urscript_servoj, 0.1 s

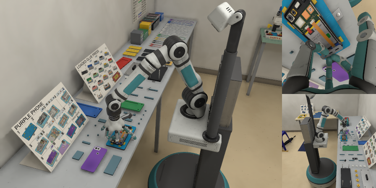R joints -35 19 115 0 46 -50, 446 270 44, 0 -1 -100, 8 100 -1, 12, tips 0 -14 133, 102 -33 138, 8 12 133, -8 12 133, -103 -34 138. Torso joints 521. Base. Camera 33 1184 1033, 23 -79 -57, -96 -29 1
servoj([-0.6102, 0.3350, 2.0027, -0.0050, 0.8085, -0.8735])
rq_move(235)
set_thumb([0.000, -0.014, 0.133])
set_index([0.102, -0.033, 0.138])
set_middle([0.008, 0.012, 0.133])
set_ring([-0.008, 0.012, 0.133])
set_little([-0.103, -0.034, 0.138])
set_torso([0.521])
set_base([0.000, 0.000, 0.0000])

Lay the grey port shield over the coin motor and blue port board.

servoj([-0.6222, 0.3597, 1.9948, -0.0009, 0.7852, -0.9079])
rq_move(255)
set_thumb([0.000, -0.011, 0.130])
set_index([0.102, -0.033, 0.137])
set_middle([0.007, 0.010, 0.131])
set_ring([-0.008, 0.011, 0.131])
set_little([-0.102, -0.033, 0.138])
set_base([0.000, 0.000, -0.0002])
